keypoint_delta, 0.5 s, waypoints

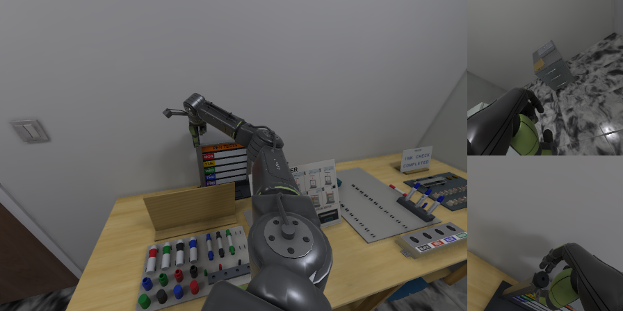R -173 352 701, 1 100 1, -24 0 97, 34, tips 15 22 125, 24 72 126, 6 72 126, -10 40 65, -21 40 59. L -683 326 -409, 3 100 2, 90 -4 43, 19, tips 17 -23 106, 17 -71 108, 6 -44 74, -10 -40 66, -21 -39 60. Base. Head -66 31. Camera 678, 0 52 85, 100 0 0

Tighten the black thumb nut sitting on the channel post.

R500499500532499530469501471t500500500i500500500m500500500r500500500l500499501 L499500500505501502497501499t500500500i500500500m500500499r500499499l500500500 B500500500 E501500
